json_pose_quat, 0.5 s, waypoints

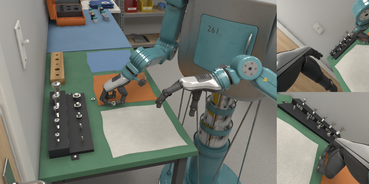R 371 -292 829, 0 0 -100, 68 -73 0, 4, tips 18 33 106, 19 60 108, 7 44 65. L 407 10 983, 32 -27 -91, -69 59 -42, 96, tips 15 12 123, 21 -106 124, 4 -106 125. Base. Camera 971 322 1430, -66 -54 -53, -65 76 4
{"right": {"position": [0.371, -0.292, 0.829], "rotation": [0.000, -0.931, -0.364, 0.002], "gripper": 0.004, "thumb": [0.018, 0.033, 0.106], "index": [0.019, 0.060, 0.108], "middle": [0.007, 0.044, 0.065]}, "left": {"position": [0.407, 0.010, 0.983], "rotation": [0.088, -0.411, 0.886, -0.195], "gripper": 0.096, "thumb": [0.015, 0.012, 0.123], "index": [0.021, -0.106, 0.124], "middle": [0.004, -0.106, 0.125]}, "base": [0.000, 0.000, 0.000]}

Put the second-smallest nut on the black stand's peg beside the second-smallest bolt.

{"right": {"position": [0.389, -0.290, 0.863], "rotation": [-0.001, -0.882, -0.471, 0.003], "gripper": 0.000, "thumb": [0.017, 0.035, 0.105], "index": [0.019, 0.056, 0.106]}, "left": {"position": [0.407, 0.010, 0.982]}}
